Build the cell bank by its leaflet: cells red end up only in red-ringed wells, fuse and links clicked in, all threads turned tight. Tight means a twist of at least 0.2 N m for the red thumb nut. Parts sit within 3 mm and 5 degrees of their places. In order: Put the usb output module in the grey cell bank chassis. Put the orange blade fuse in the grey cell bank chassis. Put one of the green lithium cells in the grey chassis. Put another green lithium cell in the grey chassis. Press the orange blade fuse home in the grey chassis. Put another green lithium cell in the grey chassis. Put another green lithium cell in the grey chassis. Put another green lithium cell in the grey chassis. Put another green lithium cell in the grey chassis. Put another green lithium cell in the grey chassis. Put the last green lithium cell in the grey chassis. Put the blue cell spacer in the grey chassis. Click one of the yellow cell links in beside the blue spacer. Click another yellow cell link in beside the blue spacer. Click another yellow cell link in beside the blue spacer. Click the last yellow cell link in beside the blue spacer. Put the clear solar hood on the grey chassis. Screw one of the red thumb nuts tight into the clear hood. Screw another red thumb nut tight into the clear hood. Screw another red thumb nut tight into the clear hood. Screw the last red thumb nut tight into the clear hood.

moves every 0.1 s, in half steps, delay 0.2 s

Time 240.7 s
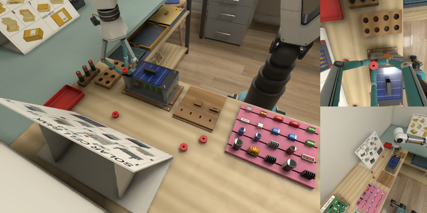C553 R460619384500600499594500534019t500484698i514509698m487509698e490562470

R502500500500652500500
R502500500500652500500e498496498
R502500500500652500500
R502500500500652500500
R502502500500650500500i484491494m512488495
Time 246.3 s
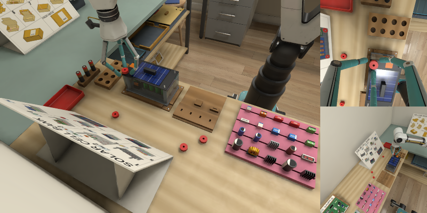C553 R460619384500600500571499571037t500475700i521512700m478512700e489563469

hold
R504498500500492500500
hold
hold
hold
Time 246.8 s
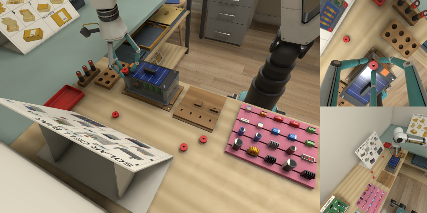C553 R459619384501600500531500595037t500475700i521512700m478512700e489563469

Rt500506500i495497500m506497500
Rm510495500
Rt500506500i495497500m505497500
Rt500506500i495497500m505497500
Rt500503499i496498499m504497498
Rt500508497i489494496m512493496
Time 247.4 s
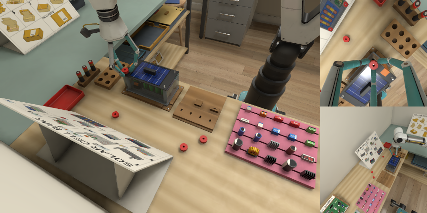C553 R460619384501600500530500595024t500481700i517509700m485509700e489563469

Rt500512495i484491493m517490493
Ri484491493m517490493
R502496500500526502500t500512496m517490493
R504496500500572502500i484492494m518490493
R504496500500616502500t500512496i483492494m518489493
R502496500500644500500i482492493m518488492
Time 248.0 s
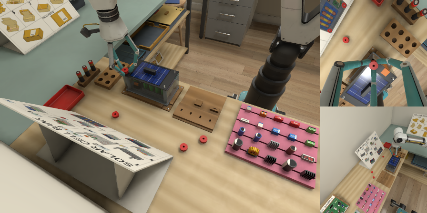C553 R460619384501600500533500594020t500484699i514507699m486508699e489563469

R502496500500654500500t500513496
R502496500500658500500t500514495i480491492m520487491
R504496500500660500500t500516495i478490491m522485490
R504496500500660500500t500517494i476490490m523484489
R504496500500660500500
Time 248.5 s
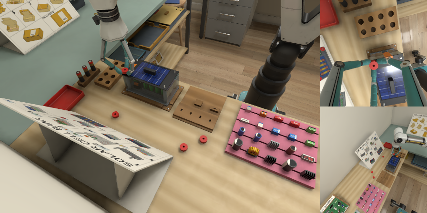C553 R460619384500600500598500520019t500484699i515507699m487509699e489563469

R502496500500660500500
R502496500502660500500
R502496500502660500500
R502496500500658500500
R502496500500658502500
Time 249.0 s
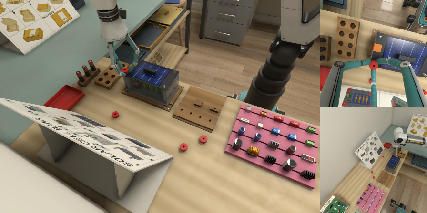C553 R460619384500600500570500429019t500485698i514507699m487508699e489563470

R504496500500660502500
R502496500500660500500
R502496500500660500500
R502496500500660500500i475491490m523484489
R502496500500660500500e498496500
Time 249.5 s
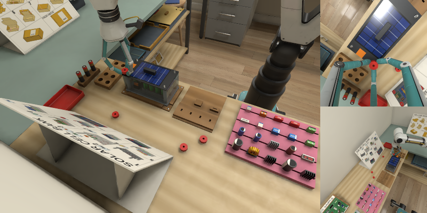C553 R460619384500600500457500410019t500484699i514507699m487508699e489564469

R502496502500660500500
R502496502500660500500
R502496502500660500500
R502496502500660500500
R504496502500660500500
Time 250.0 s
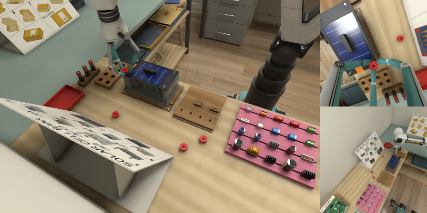C553 R460619384500600500400500498019t500484699i514508699m486508699e489563469

R504496502500658500500
R504496500500658502500
R504494500500632502500
R504494500500586500500
hold
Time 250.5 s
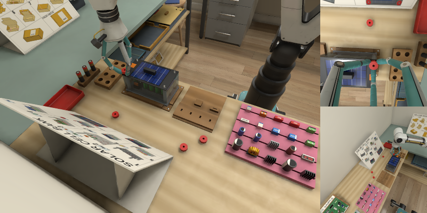C553 R459619384500600500453500588019t500484699i514508699m486508699e489563469

R504496500500516500500
hold
hold
hold
R504494500500490500500t500512496i482493493m518489492
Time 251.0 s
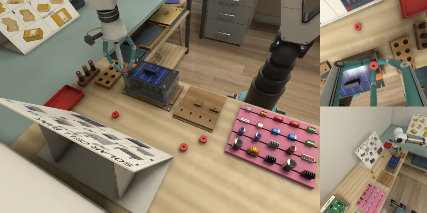C553 R459619384500600500478500598019t500484698i514508699m486508699e489564469

R504494500500474500500t500504499i494498498m506496498
R504494500500434500500t500499500i501500500m499500500
R504496500500394500500t500499500m499501500
R504496500500364500500t500498500i502500500m499501500
R502496502500350500500t500498500i502501500m499501500
R502496502500346500500t500494500i505503500m495504500
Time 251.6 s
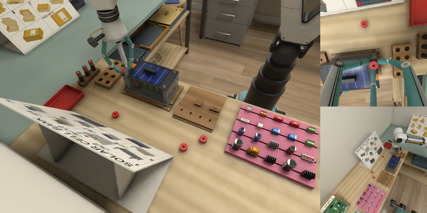C553 R459619383500600500451500587023t500482699i515509699m484508700e489564469

R502498502500344500500i505503500m495504499
R504498500500344500500t500496500i504502500
R504496500500344500500m499501500
R504496500500342500500
R502496500500342500500
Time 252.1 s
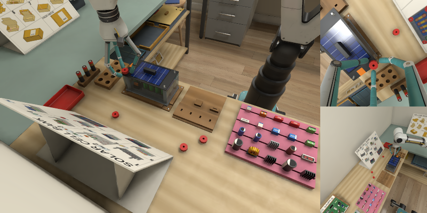C553 R459619384500600500401500511035t500477699i520512699m479512699e489564469

R502498500500342500500t500499500
R502496500500344500500t500499501
R504496500500344500500
R504496500500344500500
R504498500500342500500
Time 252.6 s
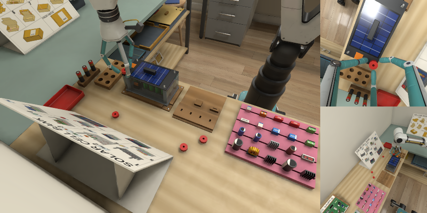C553 R459619384500600500454500411037t500475699i521513699m478513699e489564469

R502498500500342500500
R502496500500342500500
R504496500500344500500
R504496502500344500500e498496500
R504498502500344500500
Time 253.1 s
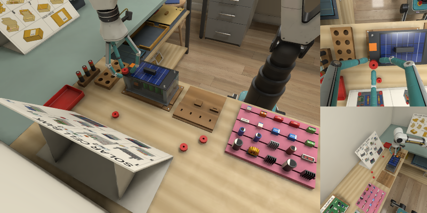C553 R459619383500600500558500418037t500475700i521512699m478513699e489564469

R502496502500342502500
R502498500500342502500
R502498500500342500500
R504498500500344500500
R504496500500344500500
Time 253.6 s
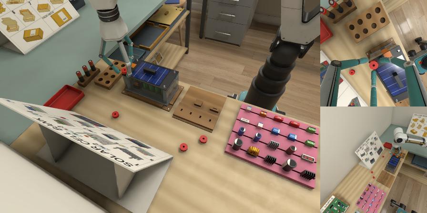C553 R459619384500600500599500513037t500475700i521512699m478513699e489564469

R504496500500352500500
R502496500500390500500
R502498500
hold
hold
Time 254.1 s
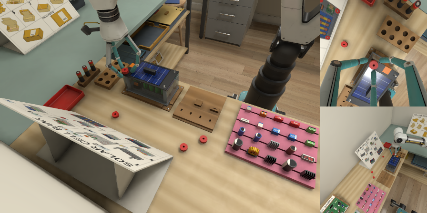C553 R460619384500600500540500591037t500475700i521513699m478513699e489564469

hold
hold
Rt500507500i496497500m505497500
Rt500511500i491495500m509495500
Rt500505498i494497498m506496498
Rt500502500i499500500m501499500
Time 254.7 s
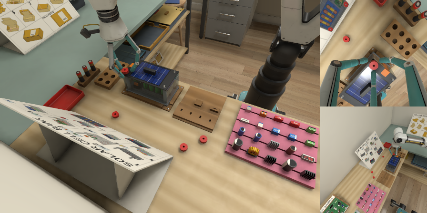C553 R459619384500600500530500595035t500476700i521512699m479512699e489564469

Rt500505499i496498499m504497499
Rt500513497i487492496m514492496
Rt500519494i479488492m522488492
Rt500518493i480488492m521488491
R504496502500526500500i480488492m521488491
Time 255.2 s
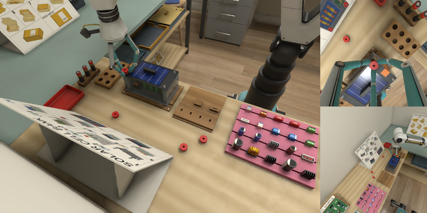C553 R459619383500600500530500595020t500484699i514508699m485508699e489564469

R504496502500572500500m522487491
R504496502500616500500t500519493i477488490m524485489
R504496502500644502500i476490490
R504496500500654502500i475490490m522484490
R504496500500658500500i475491490
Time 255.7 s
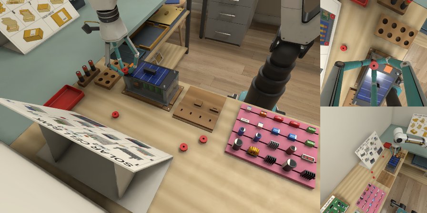C553 R459619383500600500565500576019t500485699i515506699m487509699e489564469

R504496500500658500500e498496500
R504496500500660500500
R504496500500660500500
R504496499500660500500
R504496499500660500500i475491490m522483489
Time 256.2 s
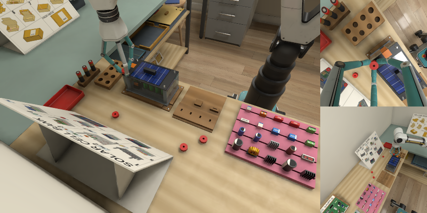C553 R459619384500600500597500477019t500485699i514507699m487509699e489564469

R504496499500660500500
R504496500500660500500
R504496500500660500500
R502496500500660500500
R502496500500660500500
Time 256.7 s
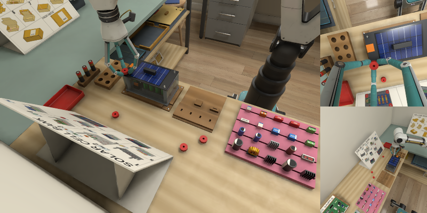C553 R460619384500600500522500403019t500485699i514508699m486508699e489564469

R502496500500660500500
R502496500500660500500
R502496500502660500500
R502496502502660500500
R502496502500660500500t500518494i474491490
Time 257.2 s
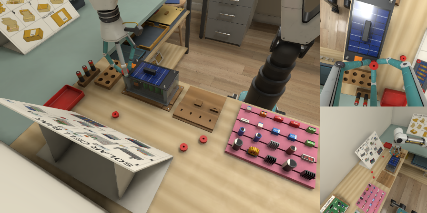C553 R460619383500600500423500436019t500485699i514508699m486508699e489564469

R502496502500660502500e500494504
R502496502500660502500
R502496502500660500500
R502496502500660500500
R502496502500660500500
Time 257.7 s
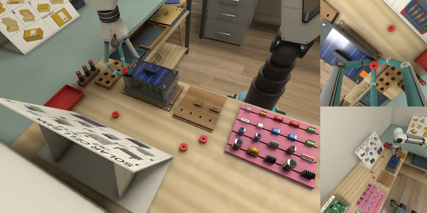C553 R460619383500600500409500541019t500485699i514508699m486508699e489564469

R504496502500632500500
R504496502500586500500
hold
hold
hold
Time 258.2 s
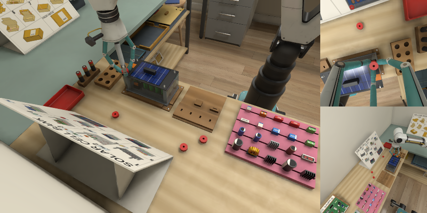C553 R459619383500600500475500597019t500485699i513508699m485508699e489564469

hold
hold
R504496502500490500500t500514495i482493493m518488492
R504494502500474500500t500505499i494497498m506496498
R504494502500434500500t500499500i501500500m499500500
R504494502500394500500t500499500i501500500m499501500
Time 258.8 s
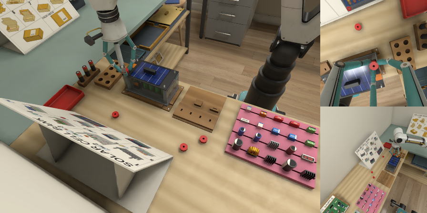C553 R459619383500600500476500597019t500485699i513509699m485508699e489564469

R504494502500364500500t500499500i502500500m499502500
R504496500500350500500t500499500i502501500m499502500
R502496500500346500500t500494500i505502500m496503500
R502496500500344500500t500492500i507502500m496503500
R502496500500344500500i505502500
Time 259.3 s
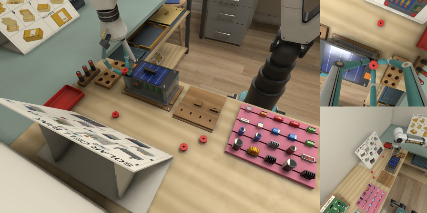C553 R460619384500600500414500552026t500482699i516511699m482509699e489564469

R504498500500342500500t500498500
R504498500500342500500
R504496500500342500500m500501500
R502496500500344500500e500494504
R502496500500344500500
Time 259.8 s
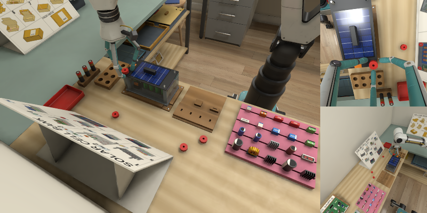C553 R459619384500600500415500448037t500475699i521513699m479512699e489565469

R502496500500344500500
R504498502500342500500
R504498500500342500500
R504496500500342500500
R504496500500344500500
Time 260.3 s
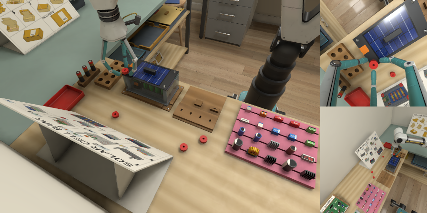C553 R459619384500600500507500400037t500475699i521513699m479513699e489564469

R502498500500344500500
R502498500500344500500
R502496500500342500500
R504496500500342500500
R504496500500342500500
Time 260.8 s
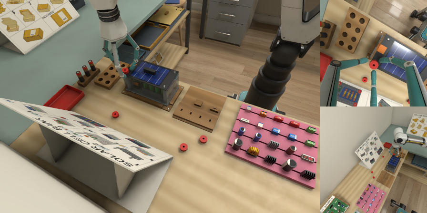C553 R459619384500600500591500460037t500475699i521513699m479513699e489564469

R504498502500344500500
R502498502500344500500
R502498500500344502500
R502498500500350502500
R504498500500390500500
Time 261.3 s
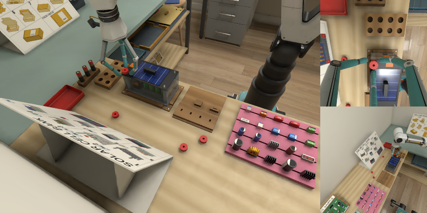C553 R460619384501600500584499554037t500475699i521513699m479513699e489564469

R504498500500438500500
hold
hold
hold
hold
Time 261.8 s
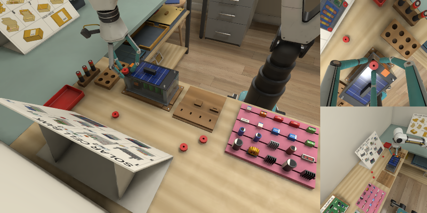C553 R459619384500600500530500595037t500475699i521513699m479513699e489565469

Rt500506500i496497500m505497500
Rt500511500i491495500m509495500
Rt500503499i496497499m504497499
Rt500509497i488493496m512493496
Rt500515495i481489493m520488492
Rt500518494i477487491m524486490
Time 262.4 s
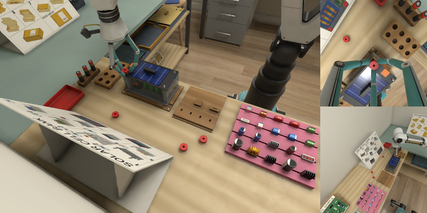C553 R460619384500600500530500595024t500482699i516509699m484509699e489564469

Rt500513496i482489493m520489492
Rt500510497i485491494m516492494
R502496502500526500500
R502496502500572500500
R502496502500616500500
R502496502500644500500
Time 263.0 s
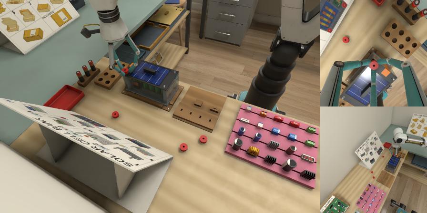C553 R460619384500600500536500593020t500484698i514508698m486508699e489564469

R502496502500654500500
R502496500500658500500t500512496i482491493m518490493
R504496500500660500500t500514495i479490492m520489492
R504496500500660500500t500516495i477488491m522488491
R504496500500660500500
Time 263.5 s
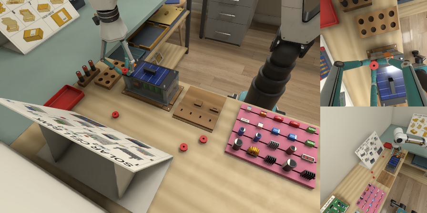C553 R459619384500600500598500521019t500485698i514508698m486508699e489565469

R504496500500660500500
R504496500502660500500
R504496500502660500500
R504496500500660500500
R504496500500660500500
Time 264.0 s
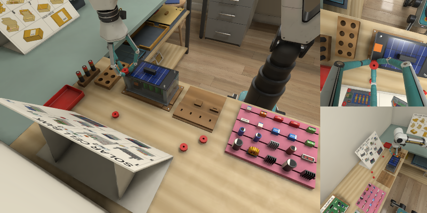C553 R459619384500600500570500429019t500485698i515508698m487508698e489565469

R504496500500660502500
R504496499500660500500t500516494i476489490
R504496499500658500500
R502496498500658500500
R502496500500660500500e498494500
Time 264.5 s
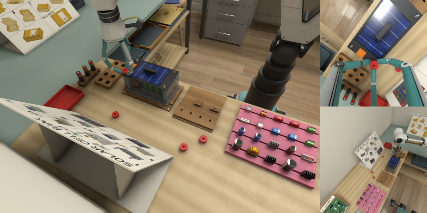C553 R459619384500600500457500410019t500485698i514508698m487508698e489565469

R502496500500660502500
R502496500500660502500
R502496502500660500500
R502496502500660500500
R502496502500660500500
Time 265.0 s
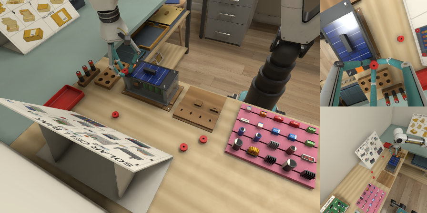C553 R460619383500600500400500497019t500485698i514508698m487508698e489565469

R502496502500660500500
R502496502500660500500
R502496502500634500500
R502496502500586500500
hold
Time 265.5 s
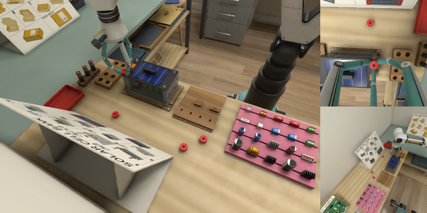C553 R460619383501600500453501588019t500485698i514508698m487508698e489565469

hold
hold
hold
R504494502502490500500t500512496i482492493m517492494
R504494502502474500500t500504499i494497498m506497498
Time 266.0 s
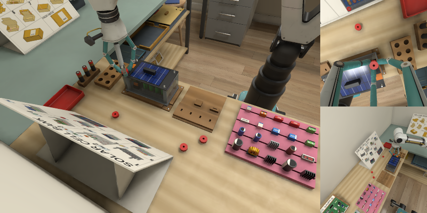C553 R460619383501600499478501598019t500485698i514508698m486508698e489565469

R504494502500436502500t500499500i501500500m499500500
R504492502500398500500t500499500i501500500m499501500
R504494502500370500500t500499500i502501500m499502500
R504496500500356500500t500499500i502501500m499502500
R502498498500352500500t500496500i504502500m496503500
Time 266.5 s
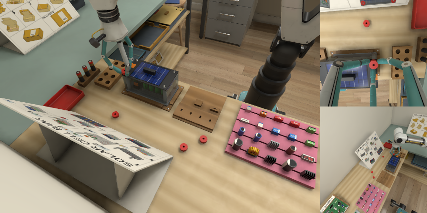C553 R459619384500600500452500588023t500482698i516509699m484507699e489565469

R504496500500350500500t500494500i504502500m495503500
R502496500500350500500t500495501
R504496500500350500500i502501501
R504496500500350500500
R504496500500350500500
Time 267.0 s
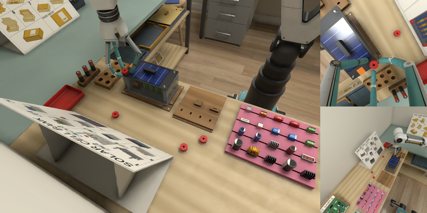C553 R459619384500600500400500495035t500476699i520512699m479512699e489565469

R502496500500350500500
R502498500500350500500e500496502
R502498500500350500500
R504496500500350500500
R504496500500350500500
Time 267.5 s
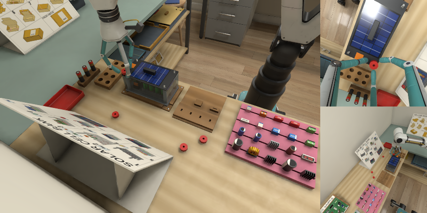C553 R459619383500600500454500411036t500475699i521513700m479512699e489565469

R504498500500350500500
R502498502500350500500
R502496502500350500500
R502496500500350500500
R504496500500350500500
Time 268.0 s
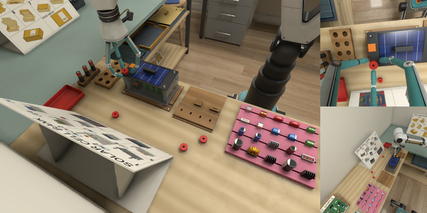C553 R459619384500600500553500415036t500475699i521513700m479512699e489565469

R504498500500350500500
R504498500500350500500
R504496500500350500500
R502496500500350500500
R502498500500350500500
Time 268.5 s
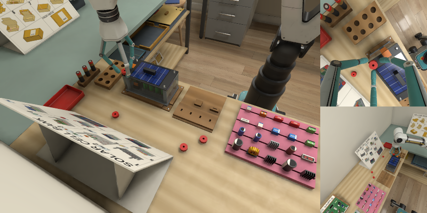C553 R460619384501600500600499504036t500475699i521513700m479512699e489565469

R502498500498358500500
R504498500498396500500
R504498500500440502500
hold
hold
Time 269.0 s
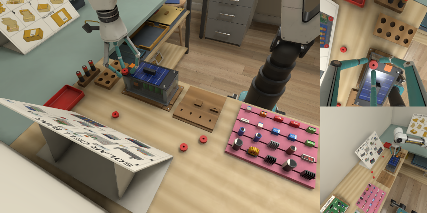C553 R459619383501600500558500582036t500475699i521513700m479512699e489565469

R502498500500498500500
hold
hold
Rt500505500i495497500m504498501
Rt500510500i491494500m509495501
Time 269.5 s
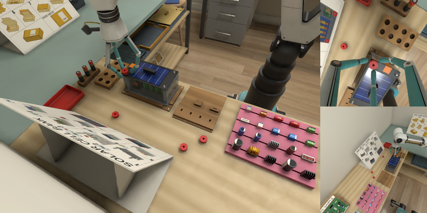C553 R459619383500600500552500585036t500475699i521513700m479512699e489566469

Rt500505499i494496498m505497499
Rt500501500i499499500m501499500
R504496502t500504498i495497498m506497498
Rt500512497i486492496m515491495
Rt500519494i477487491m523487491
Rt500521493i476486490m524486490
R504496502500526500500t500514496i483491494m517491494
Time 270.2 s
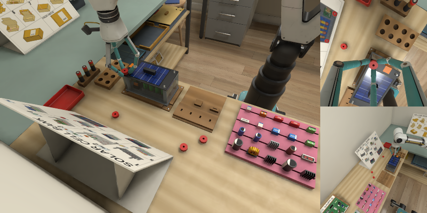C553 R459619383500600500552500585021t500482699i514508699m486508699e489565469

R504496502500574500500
R502496502500616500500t500515495i480489492m519490492e500492504
R502496502500642500500t500518494i478488491m521489491
R502496502500652500500t500515495i480489492m519490492
R504498502500656500500t500517494i478487491m522489491
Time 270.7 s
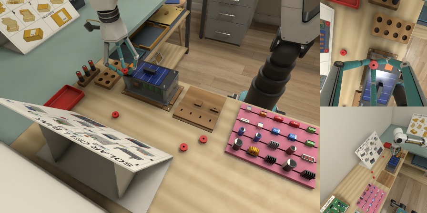C553 R460619383500600500569500572019t500483699i514508699m487507699e489565469

R504498502500658500500t500515495i481488492m519490492
R504496502500658500500t500517495i478487491m522489491
R504496500502658500500t500519493i476486489m524487489
R504498500502658500500
R504498500500658500500t500518494i475486489m524487490
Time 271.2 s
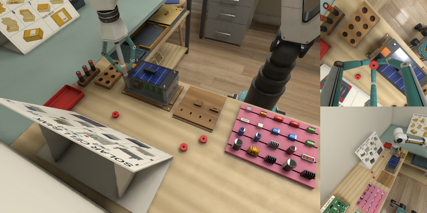C553 R459619384500600500594500465019t500484699i514508699m487507699e490564469

R504498500500658502500
R504498500500658500500
R504498500500658500500
R504498499500658500500
R504498499500658500500
